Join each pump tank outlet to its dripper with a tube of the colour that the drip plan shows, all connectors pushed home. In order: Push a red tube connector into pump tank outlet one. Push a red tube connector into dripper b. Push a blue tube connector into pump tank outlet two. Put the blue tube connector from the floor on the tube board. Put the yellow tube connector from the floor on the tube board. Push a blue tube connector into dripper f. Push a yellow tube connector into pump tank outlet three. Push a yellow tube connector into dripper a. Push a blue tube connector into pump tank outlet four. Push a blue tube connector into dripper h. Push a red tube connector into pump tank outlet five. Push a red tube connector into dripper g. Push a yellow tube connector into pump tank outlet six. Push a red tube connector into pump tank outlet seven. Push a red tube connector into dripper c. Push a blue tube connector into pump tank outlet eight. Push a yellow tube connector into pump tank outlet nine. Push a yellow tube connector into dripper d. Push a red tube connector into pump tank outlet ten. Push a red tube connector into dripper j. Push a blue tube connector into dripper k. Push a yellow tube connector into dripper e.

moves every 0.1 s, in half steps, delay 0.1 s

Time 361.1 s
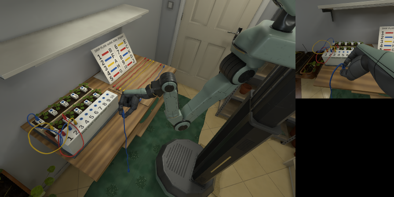C546 R480641357462581456426501567000t520543648i522570650m508554576r487552568e562674373

R414514491514518491500
R401518494509510492500
R398522499
R400526503
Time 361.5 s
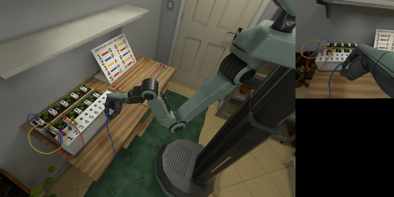C546 R460646356464587467433500574000t520543648i522570650m508554576r487552568e552668368

R413530512
R428532519
R458520515
hold
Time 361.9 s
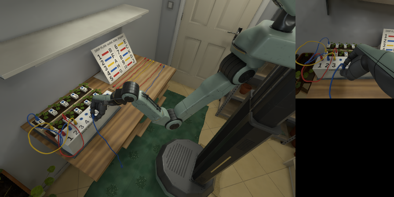C546 R444652359464587467433500574000t520543648i522570650m508554576r487552568e548665371

Rt502511497i502489497
Rt502507498i501494498
Rt501506499i500495499
R498500500m500500501r500499501
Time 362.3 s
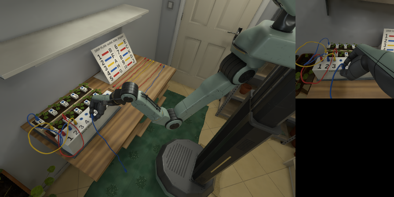C546 R445652359463587466433500574001t520542649i522570650m508554576r487552568e549666371

R498500500
R498498500i501494498
R498498500
hold
